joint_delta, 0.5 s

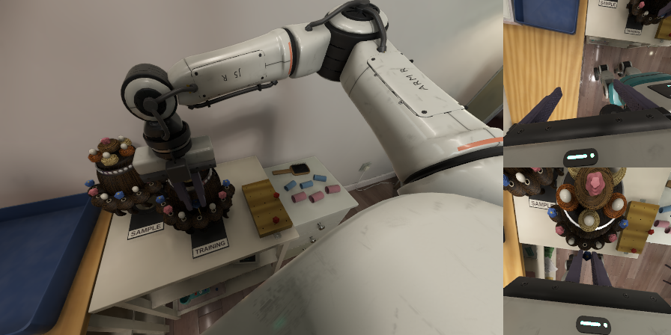R joints 110 24 -103 105 -73 81 93, 406 -63 247, -1 0 -100, -27 -96 0, 20. L joints 27 138 17 115 -27 106 -150, 208 309 511, 0 0 -100, 0 -100 0, 128. Torso joints 368. Base. Head -34 45. Camera 137 -45 599, 59 -40 -71, -56 -83 0

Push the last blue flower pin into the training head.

R487485492485481488500480 B500500500
